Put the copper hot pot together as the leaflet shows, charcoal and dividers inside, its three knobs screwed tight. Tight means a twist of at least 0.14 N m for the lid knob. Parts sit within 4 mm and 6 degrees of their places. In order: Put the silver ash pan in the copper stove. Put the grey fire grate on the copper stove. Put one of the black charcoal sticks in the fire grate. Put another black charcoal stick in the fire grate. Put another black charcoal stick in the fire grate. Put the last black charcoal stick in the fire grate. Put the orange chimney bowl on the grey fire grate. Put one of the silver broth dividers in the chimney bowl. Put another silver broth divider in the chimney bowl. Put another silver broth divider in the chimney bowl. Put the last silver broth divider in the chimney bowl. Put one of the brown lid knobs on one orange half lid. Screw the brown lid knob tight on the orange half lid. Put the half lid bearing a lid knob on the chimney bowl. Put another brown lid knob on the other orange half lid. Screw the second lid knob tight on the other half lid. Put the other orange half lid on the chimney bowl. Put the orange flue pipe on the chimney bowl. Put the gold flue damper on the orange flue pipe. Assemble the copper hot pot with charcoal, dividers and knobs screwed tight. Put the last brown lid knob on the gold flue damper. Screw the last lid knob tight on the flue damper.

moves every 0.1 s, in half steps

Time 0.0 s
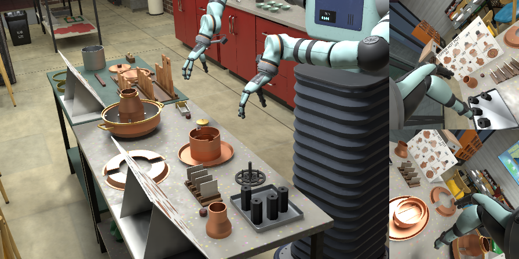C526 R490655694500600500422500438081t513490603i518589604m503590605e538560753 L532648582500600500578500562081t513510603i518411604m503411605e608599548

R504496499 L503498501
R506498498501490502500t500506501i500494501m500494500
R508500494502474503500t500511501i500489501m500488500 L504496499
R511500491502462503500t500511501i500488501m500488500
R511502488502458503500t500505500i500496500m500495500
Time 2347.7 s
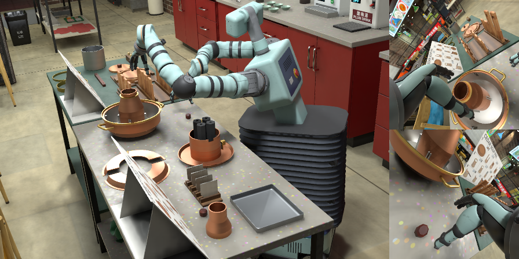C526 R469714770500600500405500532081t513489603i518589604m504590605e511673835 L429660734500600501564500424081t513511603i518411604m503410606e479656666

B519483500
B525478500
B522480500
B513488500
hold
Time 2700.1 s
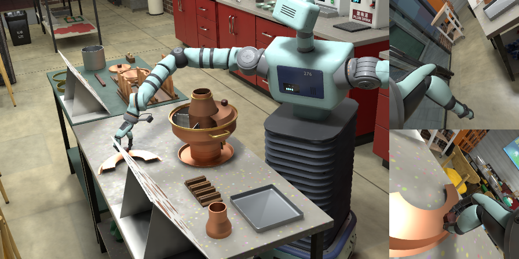C526 R411724676500600500421500439021t513522605i518556606m503554605e473651743 L660708554500600500561500580081t512510603i518411604m504411605e717659631

R501498502500514500500t501520494i500486496m500495498
R503500501500530500500i499487496
R503500501500546500500t502519494i499486496
R501500502500556500500
R501500502500562500500
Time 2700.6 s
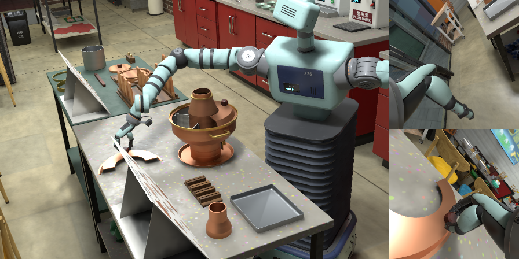C526 R412724676500600500405500468018t511524604i518555606m503553605e472652741 L660708554500600500561500580081t512510603i518411604m504411605e717659631

R500500500500564500500
R500500500500562500500
R501500502500562500500t506518494e494514456
R501500502500564500500
R501500502502564499500
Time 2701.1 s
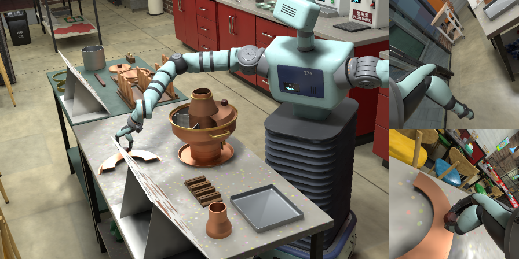C526 R412724676500600499404500528018t511524604i518555606m503553605e471656731 L660708554500600500561500579081t512510603i518411604m504411605e717659631

R501500502502562499500
R500500500503562501500
R501500502502564499500
R501500502500560500500t504515496i499488496
R501498502500538500500t501506499i499495499m500499500
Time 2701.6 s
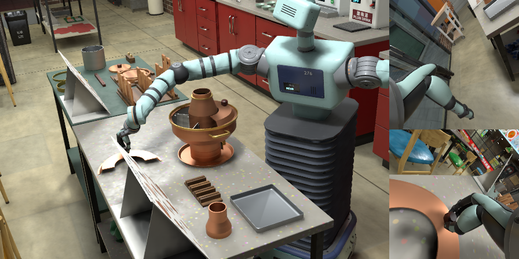C526 R411724676500600500432500574018t512524604i518555606m503553605e471661716 L660708554500600500561500580081t512510603i518411604m504411605e717659631

Rt500499500i500501500m500501500
Rt500499500
Rt500498500i500502500m500502500
Rt500498500i500502500m500503500
R501498502500502500500t500495500i500506500m500506500
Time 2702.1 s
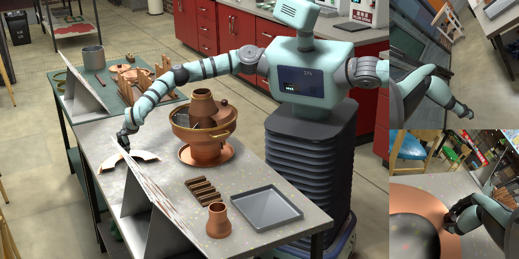C526 R411724676500600500441500581023t512521604i518558606m503555605e471661714 L660708554500600500561500580081t512510603i518411604m504411605e717659632

Rt501495500m500506500
R501496502500500500500m500505500
Ri499501499
hold
hold
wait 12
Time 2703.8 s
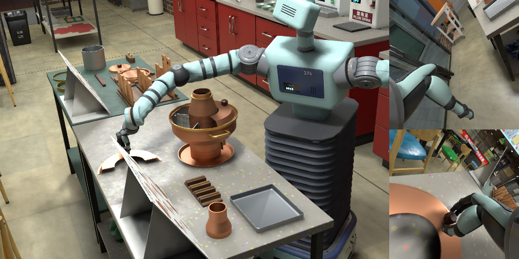C526 R411724676500600500441500581034t512516604i517563605m503562605e472661713 L660708554500600500561500580081t512510603i518411604m504411605e717659632

R501496502500462500500
R500494500500424500500
R499494503500412500500e495472575
R501496504499410498500
R501496502499410498500
